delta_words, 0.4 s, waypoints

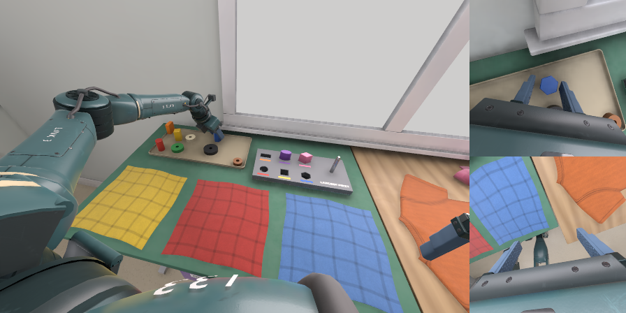R 356 288 83, 0 100 0, 91 0 -41, 110. L -78 433 645, 32 87 37, 75 1 -66, 49. Base. Head 24 41. Camera 1253, 0 66 75, 100 0 0

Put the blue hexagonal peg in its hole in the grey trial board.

R right 0 L down 1 close 40 B500500500
